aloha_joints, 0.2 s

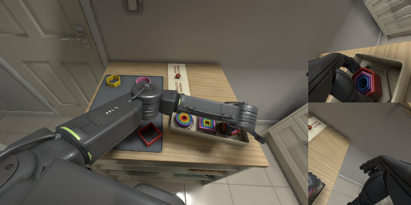R joints -6 124 23 118 -78 57 -136, 466 -295 321, 0 0 -100, 100 0 0, 81, tips 13 -10 103, 18 89 104, 3 90 105, -11 90 102, -24 88 86. L joints 72 -10 -90 77 39 -72 66, 479 -215 38, 0 2 -100, -89 45 1, 51, tips 13 -6 105, 20 -70 105, 6 -70 105, -9 -36 47, -18 -35 42. Torso joints 703. Base. Head 18 51. Camera 126 22 528, 60 20 -77, 32 -95 0
[1.256, -0.175, -1.572, 1.340, 0.672, -1.265, 1.148, 0.64, 0.013, -0.006, 0.105, 0.020, -0.070, 0.105, 0.006, -0.070, 0.105, -0.009, -0.036, 0.047, -0.018, -0.035, 0.042, -0.108, 2.171, 0.400, 2.062, -1.359, 0.996, -2.374, 1.00, 0.013, -0.010, 0.103, 0.018, 0.089, 0.104, 0.003, 0.090, 0.105, -0.011, 0.090, 0.102, -0.024, 0.088, 0.086, 0.703, 0.000, 0.000, 0.000, 0.321, 0.883]

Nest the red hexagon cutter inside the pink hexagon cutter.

[1.267, -0.178, -1.605, 1.331, 0.684, -1.239, 1.169, 0.45, 0.013, -0.020, 0.104, 0.020, -0.063, 0.105, 0.005, -0.063, 0.104, -0.009, -0.036, 0.047, -0.018, -0.035, 0.042, -0.109, 2.170, 0.398, 2.065, -1.363, 0.994, -2.372, 1.00, 0.013, -0.010, 0.103, 0.018, 0.089, 0.104, 0.003, 0.090, 0.105, -0.011, 0.090, 0.102, -0.024, 0.088, 0.086, 0.705, 0.000, 0.000, 0.000, 0.321, 0.883]
